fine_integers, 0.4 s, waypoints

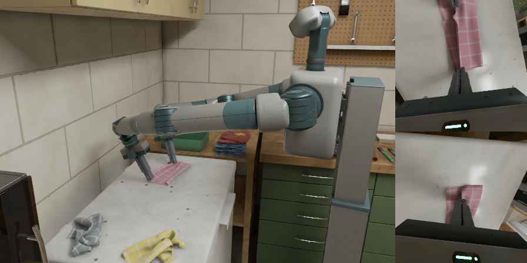R 681 -90 26, -37 18 -91, -93 -3 37, 2. L 698 107 25, -38 -17 -91, -93 3 38, 2. Base. Camera -35 1243 665, 38 -87 -30, -91 -40 1
68137,-9003,2646,20775,-20903,-5951,215,69812,10748,2474,19327,-19336,-2031,200,0,0,0

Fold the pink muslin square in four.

68150,-9109,2634,20824,-20809,-5662,1715,69931,10890,2596,19478,-19466,-1993,583,6,-9,0
